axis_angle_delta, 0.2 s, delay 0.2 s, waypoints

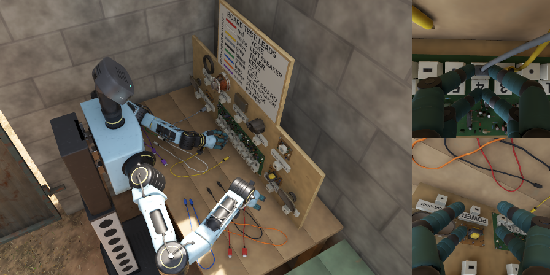R 418 -359 198, 41 24 -88, -50 86 0, 40, tips 18 -28 131, 19 28 131, -19 28 131, -19 -28 131. L 537 42 78, 90 3 -44, -3 100 0, 11, tips 18 14 131, 19 -13 130, -19 -4 131, -19 6 130. Base. Camera -48 -882 1318, 31 59 -75, 88 -47 0

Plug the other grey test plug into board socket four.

right position: 0.0 0.0 0.0; rotation: -0.76 -0.41 -0.51 0.4; gripper: 4.0; index: 0.0 0.0 0.0; middle: 0.0 0.0 0.0; ring: 0.0 0.0 0.0
left position: 1.7 0.0 0.0; rotation: 0.14 -0.98 -0.14 0.1; gripper: 0.0; thumb: 0.0 -1.1 -0.4; index: 0.1 1.9 -0.9; middle: 0.0 1.9 -1.0; ring: 0.0 -1.7 -0.9
base: 0.0 0.0 0.0
